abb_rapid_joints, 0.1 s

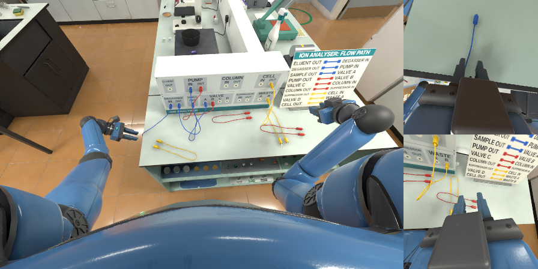R joints 49 17 135 27 -108 -47, 453 -496 1052, 72 -16 -67, 14 -92 37, 30. L joints 32 38 40 40 -102 60, 558 346 755, 3 -73 -68, 100 4 0, 27. Torso joints 611. Base. Camera 97 -5 1520, 50 -4 -87, -8 -100 0
T_ROB_R: MoveAbsJ [49.0,17.2,134.9,27.3,-108.5,-46.9], vmax, fine, tool0;
T_ROB_R: g_MoveTo 29.5;
T_ROB_L: MoveAbsJ [31.8,38.1,39.6,40.5,-101.9,60.3], vmax, fine, tool0;
T_ROB_L: g_MoveTo 27.0;
Set_torso [610.8];
Set_base [0.0,0.0,0.0];

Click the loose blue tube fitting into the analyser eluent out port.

T_ROB_R: MoveAbsJ [48.9,17.2,134.9,27.3,-108.5,-46.9], vmax, fine, tool0;
T_ROB_L: MoveAbsJ [31.9,37.9,40.1,40.5,-102.1,60.5], vmax, fine, tool0;
Set_torso [606.4];
Set_base [-0.1,-0.2,0.0];
